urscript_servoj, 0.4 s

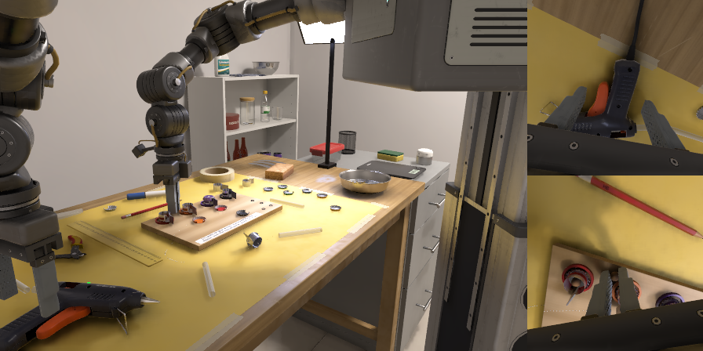R joints 80 34 -117 92 -58 -9 -27, 498 -282 30, 0 0 -100, -11 -99 0, 11. L joints 87 6 -126 65 -55 11 37, 596 140 65, 0 0 -100, 89 -45 0, 75. Torso joints 788. Base. Camera 291 580 357, -1 -96 -28, -100 1 0
servoj([1.3939, 0.5888, -2.0346, 1.5981, -1.0134, -0.1642, -0.4663]) # right
rq_move(229) # right
servoj([1.5177, 0.1105, -2.2063, 1.1421, -0.9585, 0.1996, 0.6478]) # left
rq_move(81) # left
set_torso([0.788])
set_base([0.000, 0.000, 0.0000])

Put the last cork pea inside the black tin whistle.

servoj([1.4534, 0.6490, -2.0183, 1.7094, -1.0688, -0.1644, -0.4240]) # right
rq_move(234) # right
servoj([1.5186, 0.1107, -2.2057, 1.1452, -0.9593, 0.1977, 0.6499]) # left
set_base([0.000, 0.000, -0.0003])
